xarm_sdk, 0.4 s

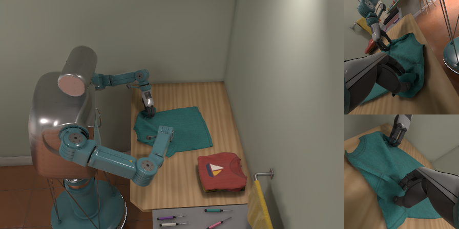R 498 25 791, 0 0 -100, 35 94 0, 29, tips 15 26 124, 21 69 125, 4 71 125. L 418 264 796, 0 0 -100, -31 95 0, 31, tips 15 -25 124, 21 -70 125, 4 -71 125. Base. Camera 335 -1179 2220, 11 70 -71, 99 -14 2
right.set_servo_cartesian([497.6, 25.5, 790.7, -179.9, 0.1, 159.7])
right.set_gripper_position(259)
right.move_thumb(15.2, 25.8, 123.6)
right.move_index(21.2, 69.4, 125.0)
right.move_middle(4.2, 70.7, 125.2)
left.set_servo_cartesian([417.5, 263.9, 796.5, -180.0, 0.0, -161.9])
left.set_gripper_position(274)
left.move_thumb(15.2, -24.6, 123.9)
left.move_index(21.1, -69.6, 125.3)
left.move_middle(3.7, -71.4, 125.0)
base.move(0.0, 0.0, 0.0)

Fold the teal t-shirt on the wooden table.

right.set_servo_cartesian([497.1, 24.2, 790.7, -179.9, 0.1, 159.7])
right.set_gripper_position(218)
right.move_thumb(16.0, 29.8, 123.0)
right.move_index(21.3, 64.9, 124.4)
right.move_middle(4.2, 68.5, 124.2)
left.set_servo_cartesian([417.2, 264.8, 796.5, -180.0, 0.0, -161.9])
left.set_gripper_position(255)
left.move_thumb(15.2, -24.9, 124.5)
left.move_index(21.1, -68.9, 125.8)
left.move_middle(3.7, -68.9, 125.6)
base.move(0.1, -0.1, 0.0)
